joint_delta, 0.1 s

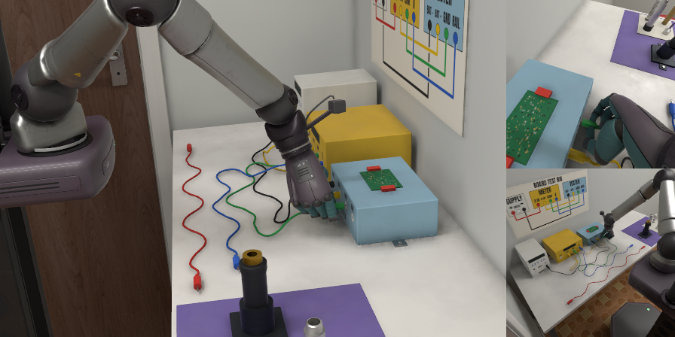R joints 44 59 49 106 86 -47 -15, 572 -82 32, 41 36 -84, -4 -91 -40, 0, tips 17 36 105, 18 58 107, 7 44 64, -10 43 57, -21 42 52. Torso joints 685. Base. Camera 343 -1234 608, 6 92 -38, 99 -10 -7

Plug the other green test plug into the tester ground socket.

R484510503468516493481499t506527481i507474479m500500499r500500499l500500500 B500500500
